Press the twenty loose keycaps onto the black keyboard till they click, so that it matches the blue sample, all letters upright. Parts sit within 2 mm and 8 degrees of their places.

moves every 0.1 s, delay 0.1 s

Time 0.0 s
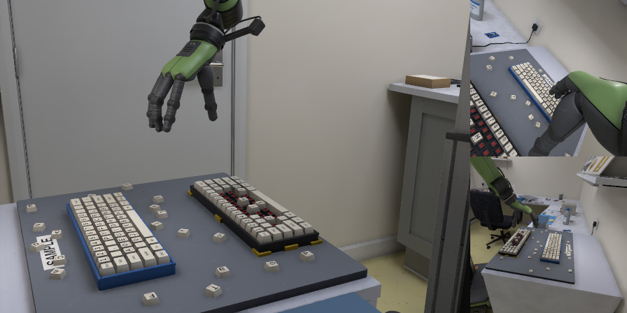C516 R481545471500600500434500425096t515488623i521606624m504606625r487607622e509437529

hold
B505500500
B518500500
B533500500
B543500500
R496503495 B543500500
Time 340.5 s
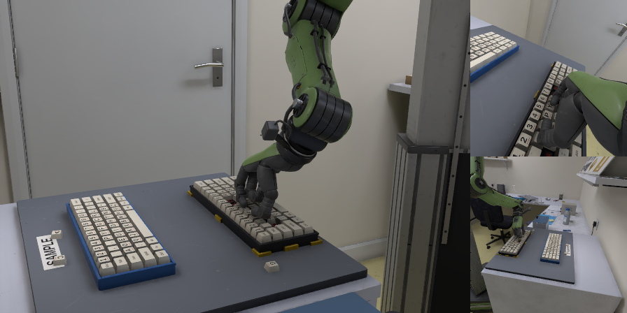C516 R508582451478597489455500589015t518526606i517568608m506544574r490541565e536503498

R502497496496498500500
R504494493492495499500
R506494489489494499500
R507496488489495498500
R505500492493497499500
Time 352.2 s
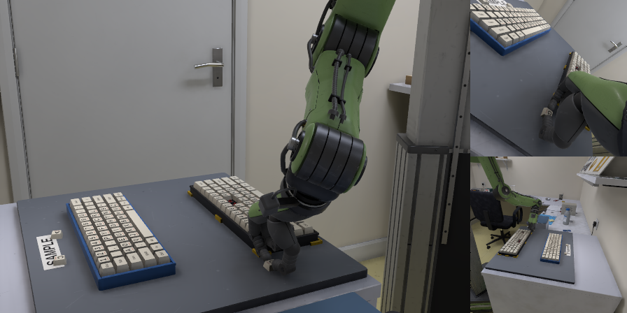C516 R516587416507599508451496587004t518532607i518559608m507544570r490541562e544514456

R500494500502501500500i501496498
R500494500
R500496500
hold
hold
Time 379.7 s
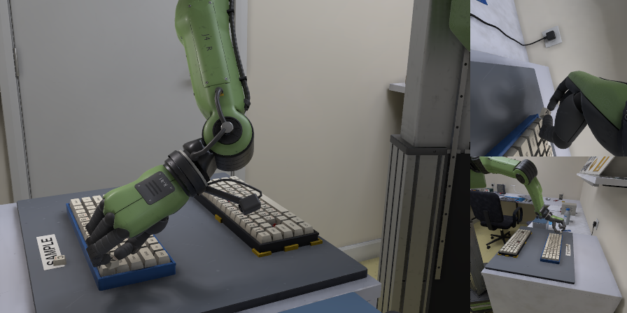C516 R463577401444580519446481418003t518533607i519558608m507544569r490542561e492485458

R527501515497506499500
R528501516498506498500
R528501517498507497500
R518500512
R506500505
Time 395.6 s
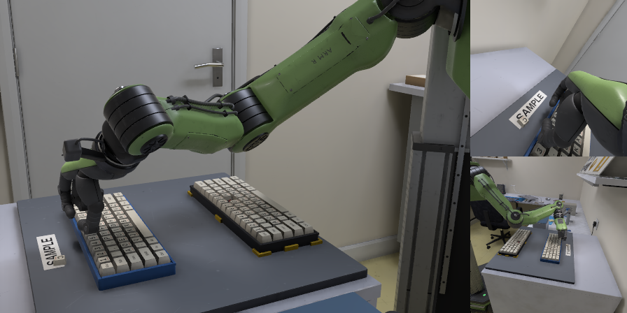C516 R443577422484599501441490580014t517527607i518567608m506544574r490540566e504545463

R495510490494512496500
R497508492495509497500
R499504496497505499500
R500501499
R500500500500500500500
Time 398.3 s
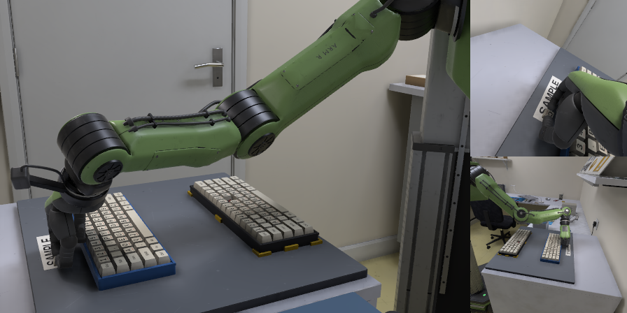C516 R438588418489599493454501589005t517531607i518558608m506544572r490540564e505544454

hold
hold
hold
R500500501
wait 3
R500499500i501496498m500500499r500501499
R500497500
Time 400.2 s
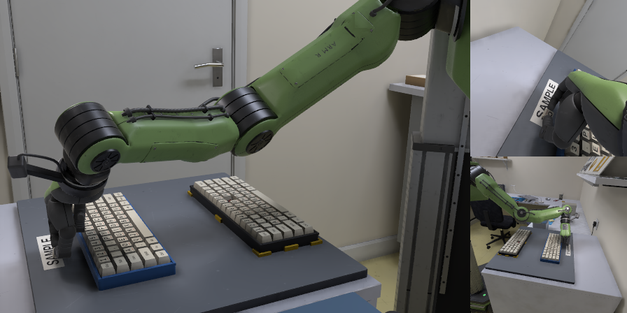C516 R438583418489599493456501590004t517532607i519559608m506543568r490541561e504542453

R498487496500495503500
R497491494499490505500
R496495492499486507500
R497498491500483507500
R498499490500482507500
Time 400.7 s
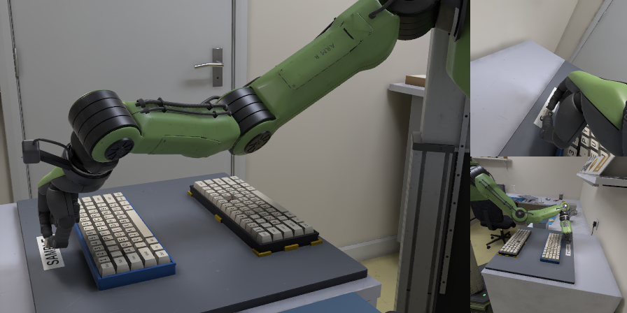C516 R436579415482598490439497579004t517532607i519559608m506543568r490541561e504544459

R499499489500482507500
R501499489500483507500
R502499490500483508500
R502499491501482508500
R503498491501482507500
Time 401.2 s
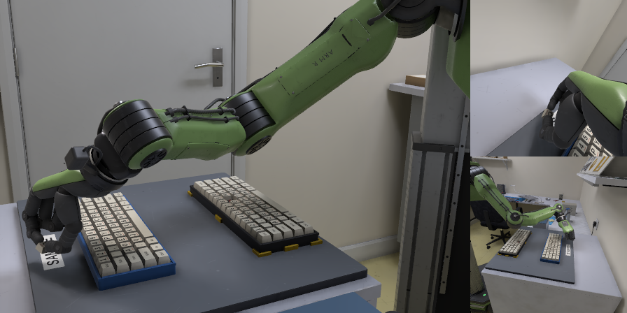C516 R436578409473595483418486555004t517532607i519559608m506543568r490541561e505547469

R505498490501483507500
R506498490501483507500
R507498491501482507500
R508498492501482507500
R509497492502482507500
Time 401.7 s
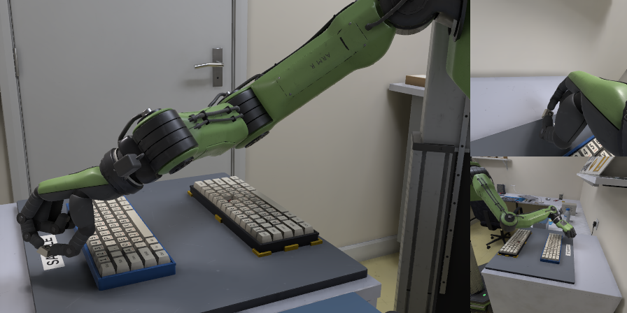C516 R439577404467591475407473525004t517532607i519559608m506543568r490541561e504545480

R511498491502482506500
R512498491502482506500
R512498492502483506500
R512498493502483505500
R513498493502483505500
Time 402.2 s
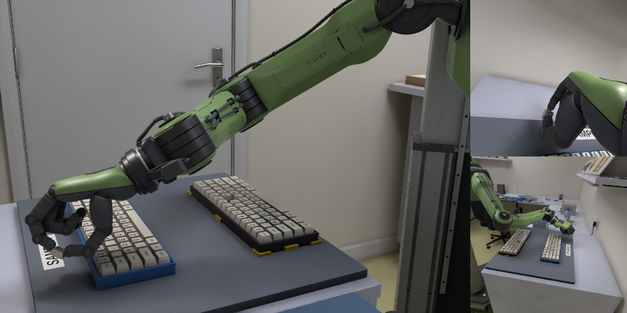C516 R445575400466588468408462493004t517532607i519559608m506543568r490541561e502540490

R514498493503482505500
R515499493503482505500
R516499493503483504500
R516500494504483504500
R516500494504483503500
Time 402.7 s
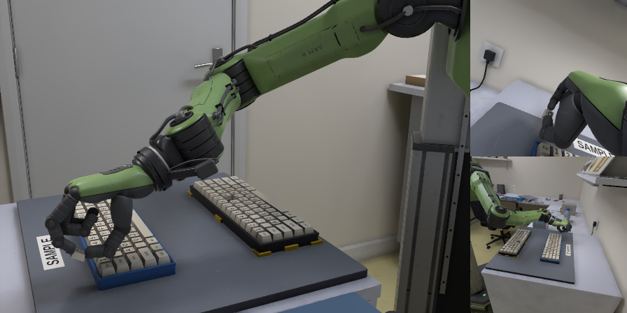C516 R453574396470588463419456462004t517532607i519559608m506543568r490541561e499531496

R517500495504483503500
R518500495504483503500
R518500495504483503500
R518500496505483502500
R519501496505482502500
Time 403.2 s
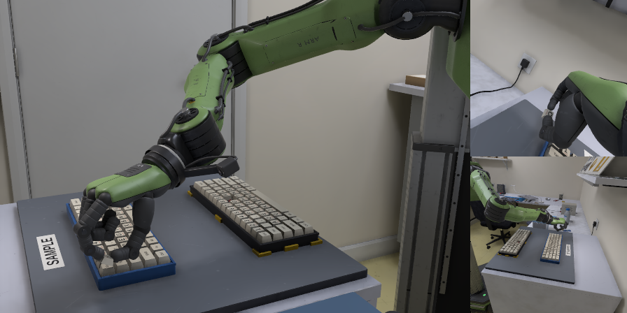C516 R463575393476589461438456435004t517532607i519559608m506543568r490541561e495519498

R519501496505482502500
R519501497505483502500
R520501498505483502500
R520501498506483501500
R520501498506482501500
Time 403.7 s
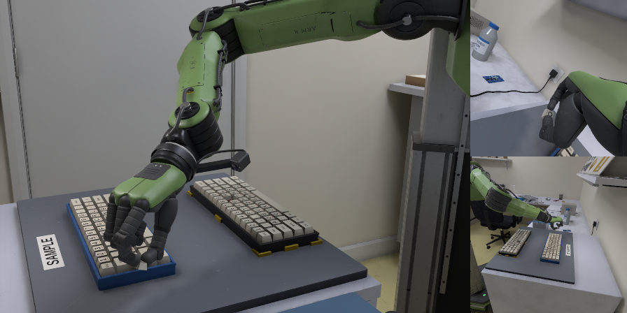C516 R475575392486593465468462413004t517532607i519559608m506543568r490541561e492507496

R521502499506482501500
R521502500506482501500
R521502501506482501500
R521503501506482501500
R521503502506482500500
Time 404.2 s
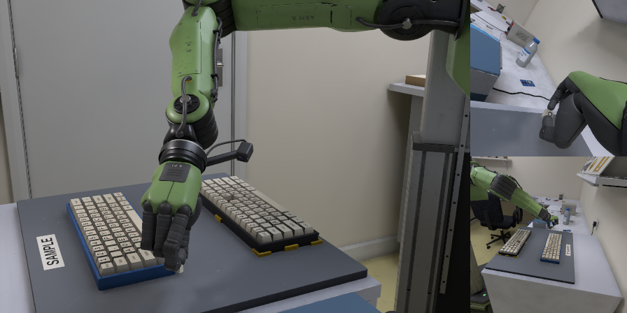C516 R487577393495596472500472404004t517532607i519559608m506543568r490541561e489496489

R521502503506482500500
R521501504506482500500
R521502506506482500500
R519502506506483500500
R512501503504490500500
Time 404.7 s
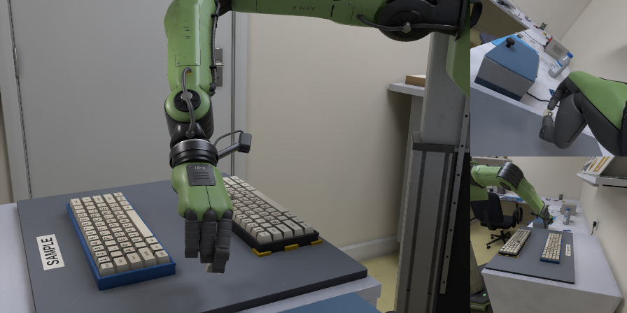C516 R497578395501598481529481406004t517532607i519559608m506543568r490541561e488487480

hold
hold
R500499500
hold
hold
R509500503502492500500
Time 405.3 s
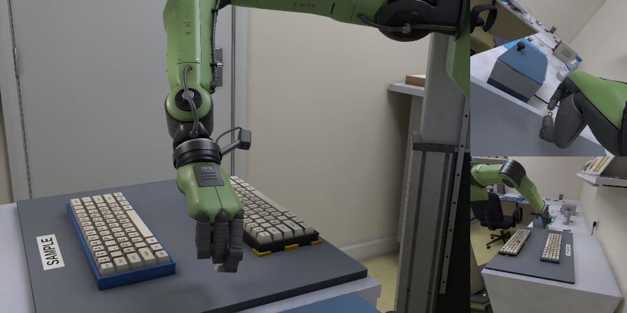C516 R498578396502598482531483407004t517532607i519559608m506543568r490541561e488486479

R517501506505484500500
R520501508506482500500
R520501508506482500500
R520501510506482499500
R519501511506482499500
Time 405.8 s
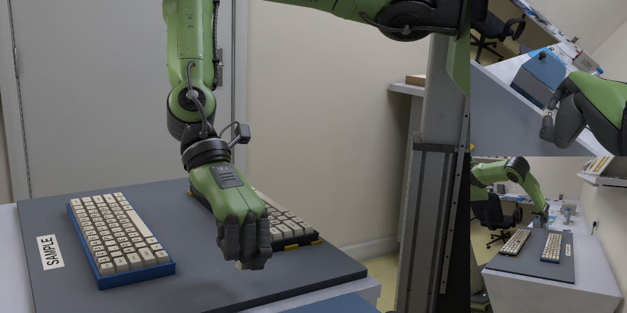C516 R507579400505600492556490418004t517532607i519559608m506543568r490541561e489479468

R518501511506482499500
R518500511507482498500
R518500512507482498500
R516500512506483498500
R514500510505486498500
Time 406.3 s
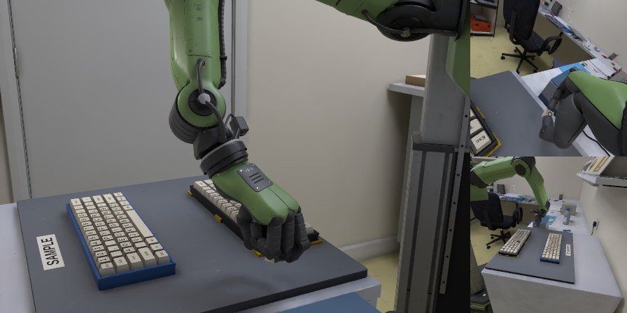C516 R517579407509599507582497443004t517532607i519559608m506543568r490541561e492473455

R511500509504489498500
R507500505503493499500
hold
Rt500503498i500497499
hold
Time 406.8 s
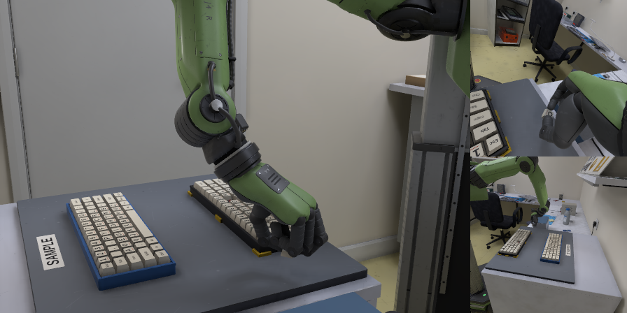C516 R521579409509599512588498452004t517532607i519559608m506543568r490541561e494472450

hold
hold
R500500500 B500500497
B500500487
B500500472
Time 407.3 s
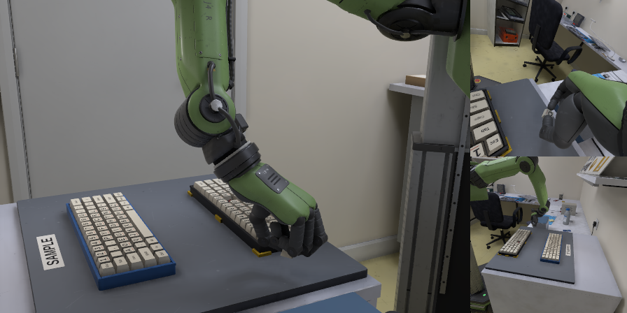C516 R520579410509599512587498451004t517532607i518559609m506543568r490541561e494472452

B500500457
R499500501 B500500445
B500500437
B500500430
B500500427
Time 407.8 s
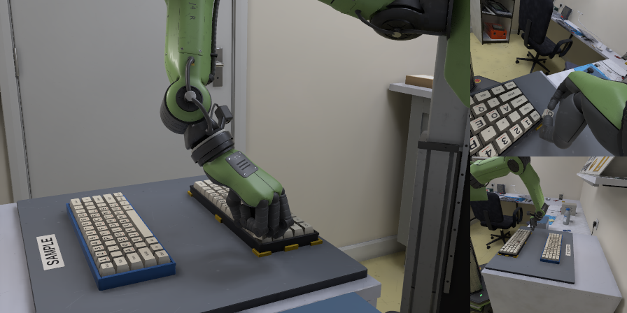C516 R509580430511599510577498436004t517532607i518559609m506543568r490541561e491472478

B500500427
B500500430
B500500436
B500500445
B500500456
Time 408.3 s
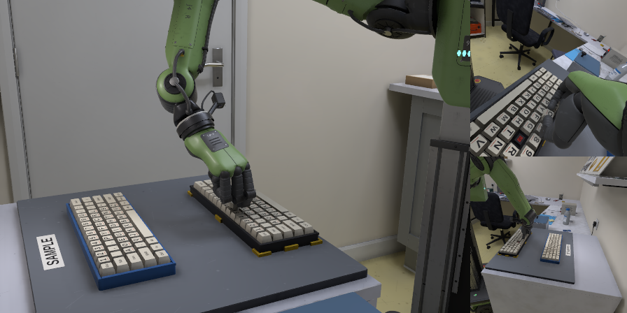C516 R500580462514599507556498417004t517532607i518559609m506543568r490541561e495472510

B500500470
B500500485
R501500499
hold
hold
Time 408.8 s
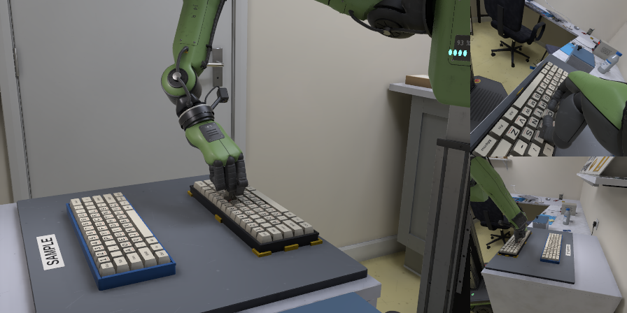C516 R500580468514599506551498414004t517532607i518559609m506543568r490541561e497472517

hold
R500500500
R500502498500500502500
R499503497501501504500
R499504497501501503500
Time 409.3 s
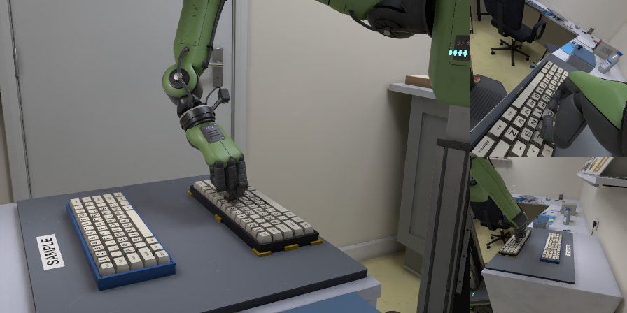C516 R499580468511599506551500414004t517532607i518559609m506543568r490541561e497472516

R500503499501500502500
R500502500
Ri501496498
hold
hold
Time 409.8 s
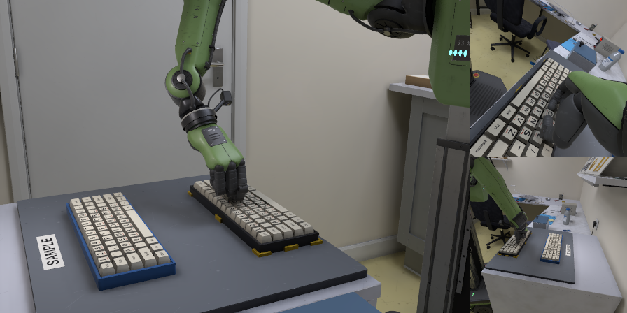C516 R499581467509599507551502414004t517532607i518559609m506543568r490541561e497472515

R500502500500500501500
R500503500501500502500
hold
hold
hold
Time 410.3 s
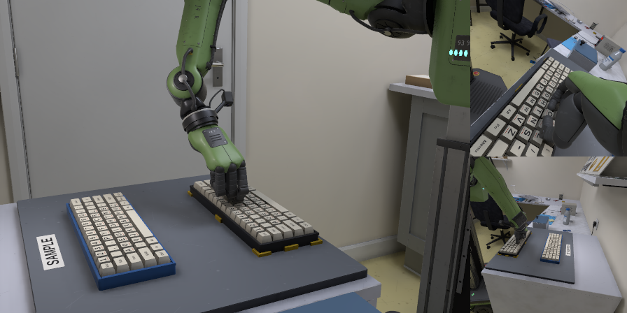C516 R499582467508599508551503414004t517532607i519559608m506543568r490541561e497471515

R501501500500500500500t500501499i500498499
R501500500t500499500i500499500
Rt500498500i500502500
Rt500497500i500503500
R500500500500500500500t500496501i500505500
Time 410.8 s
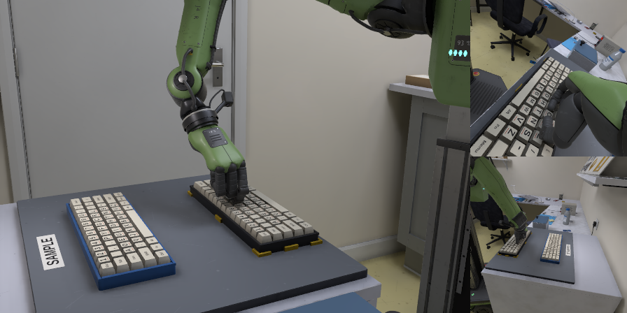C516 R499582467508599508551503414006t517530607i519560608m506543568r490541561e497471515

Rt500494500i499508500m500500502r500500501
Rt500494500i499508500m500500504r500499503
Ri499504500m500500504r500499504
R500500501500501499500t500501499m500500503
R498497504502504494500m500500502r500500502
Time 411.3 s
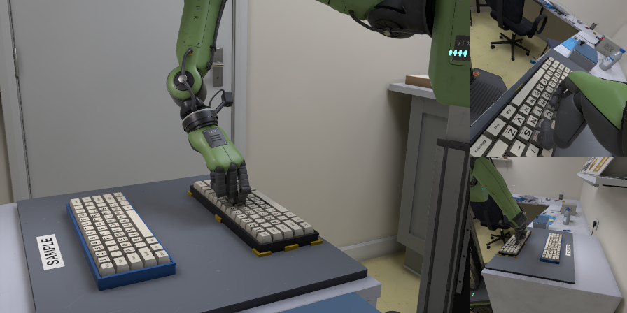C516 R499582468510599508550502413016t517525607i517568608m506543573r490540565e497472515

R496494508505507489500
R495496509507506489500t500501500
R496499508507503492500i500499500
R496500506508501494500
R496500505507501495500
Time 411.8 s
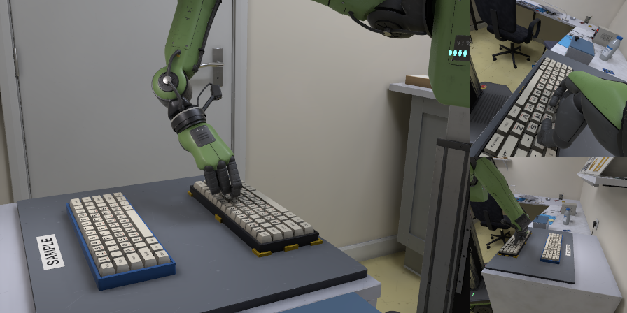C516 R498580472525595518544505410014t517526606i517567608m506543574r490540566e496473512

R498501504505501497500
R500502502
R500502500500501501500
R500503500499501502500
R501505500499501502500
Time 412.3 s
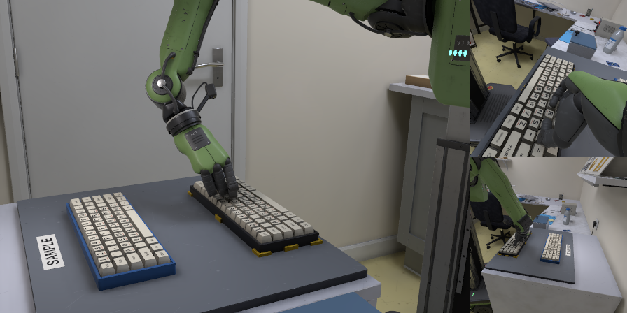C516 R497581473527594521543508410014t517526606i517567608m506543574r490540566e495473510

R501506500499502502500
R501506501499502502500
R501507502500501502500i499502502
R501507503501501502500i499503503
Ri499503504
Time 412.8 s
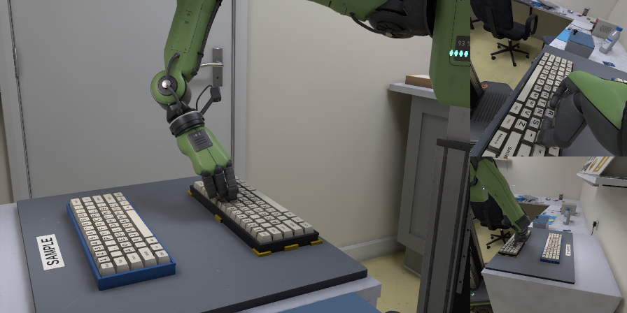C516 R497582473525595519540507409013t517527606i518565605m506543574r490540566e496474512

hold
Ri499504505
R500506502i498505506
R500506501501501501500
R499506500501502502500i498506506
Ri498507506
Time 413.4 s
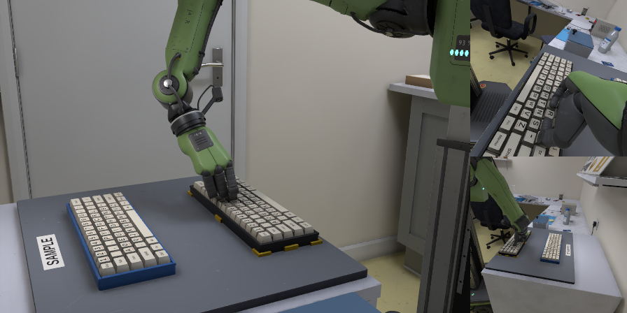C516 R498582472524596518539507408012t518526606i518564606m506543574r490540566e496474513

Ri498508507
R500506503502499499500i498509507
R502506505502497497500i497510507
Ri497510506
R502506504i498510506
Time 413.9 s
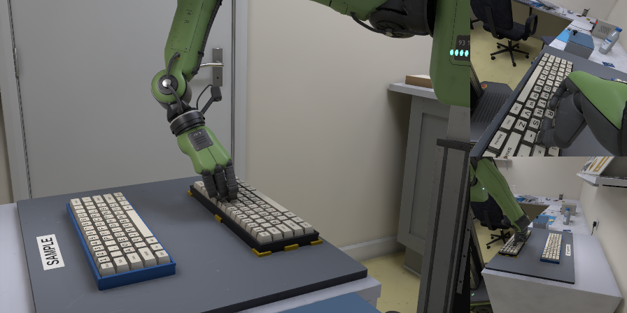C516 R497582473525595518541507409013t517526606i518565607m506543574r490540566e496474512

R500501502502498498500i498510506
R499495500503497497500i498510506
R501491494i498509504
R502489489
R503491492501499500500i501497498
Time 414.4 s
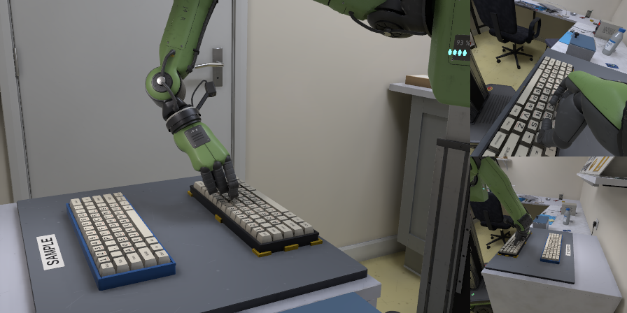C516 R497578471528594521543508410018t517526606i515576613m506543574r490540566e496471509

Ri502492495
R500500500
hold
R500499500499500499500t499494500i499505499
R502492500498500496500t498486504i498513504
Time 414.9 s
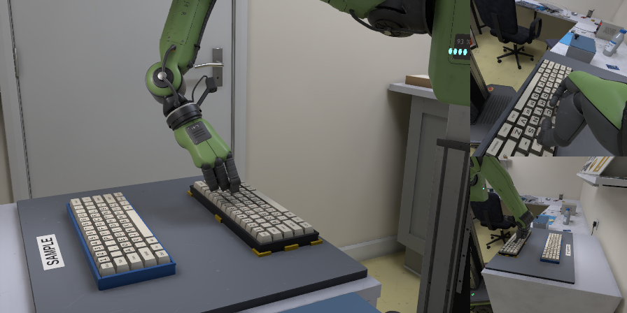C516 R498577470528594521544507411016t517525606i517569608m506543574r490540566e496471509

R503483502496501493500t497485509i498515509
R505473503493501490500
R508467505492499487500
R510461505491497486500t499498501
R511458505492495486500t500499501
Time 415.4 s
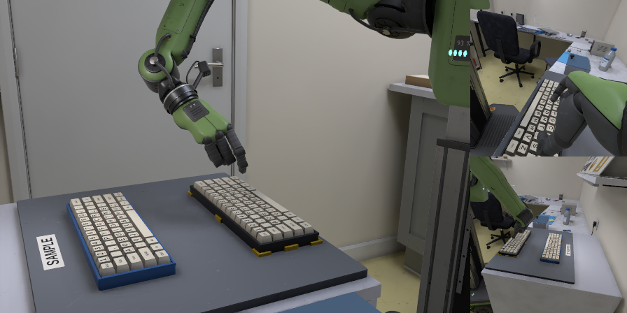C516 R502562472546588510545487411039t514510615i515584617m506543574r490540566e499469519

R510461505493494488500
R508468505495494491500t501500500
R505482503497496495500
R503494501
R501499501500500499500
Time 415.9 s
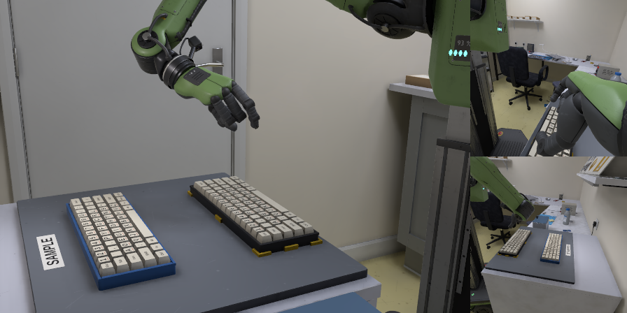C516 R505549473556582508549474417039t515510616i515584617m506543574r490540566e501468523

hold
hold
R501500500
hold
hold
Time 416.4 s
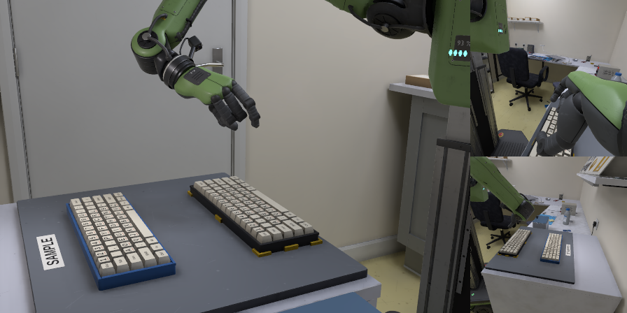C516 R506548473557582508549474417039t515510616i515584617m506543574r490540566e501468523

hold
hold
hold
hold
hold
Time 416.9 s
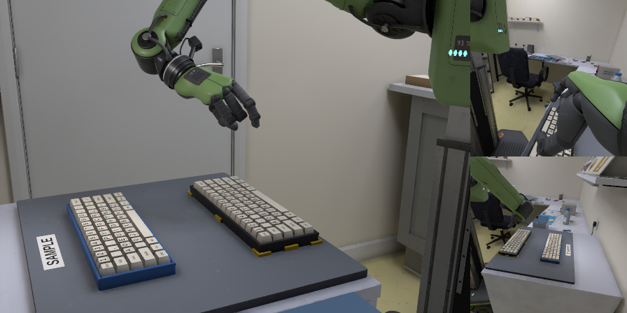C516 R506548473557582508549474417039t515510616i515584617m506543574r490540566e501468523

done
